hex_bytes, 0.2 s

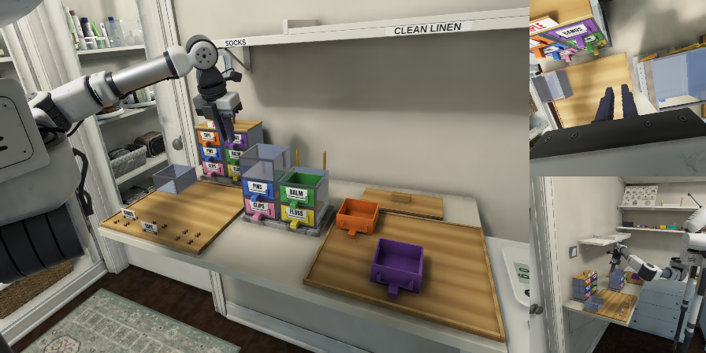R -119 243 799, 11 97 23, 90 0 -44, 14. Base. Camera 456, -3 42 91, 100 8 0

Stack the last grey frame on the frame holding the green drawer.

7EF5E29127FB81C803DE9800800800
